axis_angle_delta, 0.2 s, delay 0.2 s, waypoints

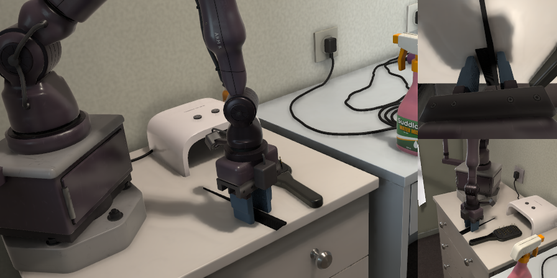R 293 87 773, 0 0 -100, 47 88 0, 31. Camera 509 -581 1216, -35 85 -40, 94 33 -13

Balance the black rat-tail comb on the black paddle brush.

position: 0.0 0.0 0.0; rotation: 0.83 -0.10 0.55 0.1; gripper: 2.7
